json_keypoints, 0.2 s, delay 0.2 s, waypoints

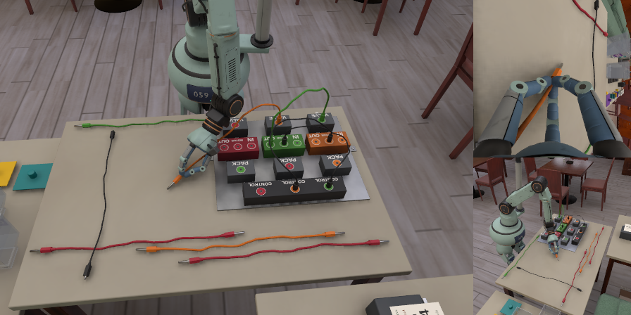R 467 -32 29, 57 -51 -64, -33 -86 39, 3, tips 0 -9 146, 7 3 146, -9 7 148. Base. Camera 1131 138 884, -65 -1 -76, -3 100 1
{"arm": {"points": [398.6, 29.3, 105.6, 471.1, -22.3, 24.2, 463.5, -41.8, 33.0], "thumb": [0.0, -9.1, 146.4], "index": [6.9, 3.3, 145.6], "middle": [-8.9, 6.9, 147.5]}, "base": [0.0, 0.0, 0.000]}

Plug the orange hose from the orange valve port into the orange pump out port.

{"arm": {"points": [398.7, 28.9, 125.4, 470.8, -23.5, 44.4, 464.2, -40.7, 52.2], "thumb": [0.0, -3.6, 143.7], "index": [1.3, 0.7, 142.7], "middle": [-1.2, 0.8, 142.8]}, "base": [0.0, 0.2, 0.000]}
